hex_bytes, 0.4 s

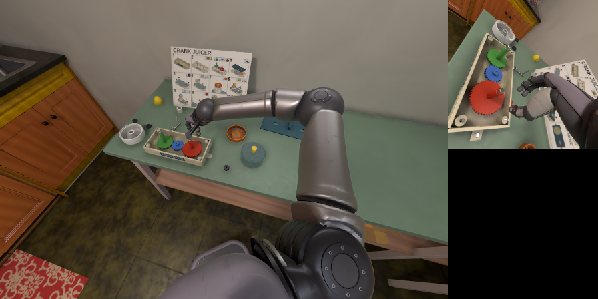R -121 507 447, 1 100 2, -67 -1 74, 30, tips 12 18 104, 20 60 105, 5 60 105, -8 34 55. Base. Head -22 55. Camera 635, 0 82 58, 100 0 0

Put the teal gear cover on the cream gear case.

7E180880D802808800A138008008008008008008008008008008008009BE4045B2800800
